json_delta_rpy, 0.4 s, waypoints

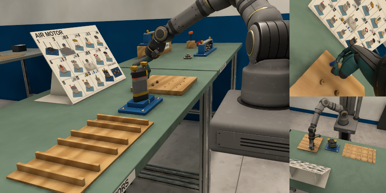R 547 -225 34, 0 1 -100, 100 1 0, 3, tips 15 27 90, 16 48 91, 6 37 55. Base. Camera 50 783 306, 41 -86 -29, -91 -42 -5

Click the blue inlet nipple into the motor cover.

{"arm": {"position": {"x": -8.4, "y": 18.2, "z": 70.0}, "rotation": {"roll": -0.5, "pitch": 0.1, "yaw": 0.0}, "grip": 0.00, "thumb": {"thumb_x": 0.7, "thumb_y": 4.7, "thumb_z": -1.5}, "index": {"index_x": 0.7, "index_y": -3.8, "index_z": -1.8}, "middle": {"middle_x": 0.0, "middle_y": 1.0, "middle_z": -2.8}}, "base": {"forward": 0.4, "left": 0.1, "turn_left": 0.0}}
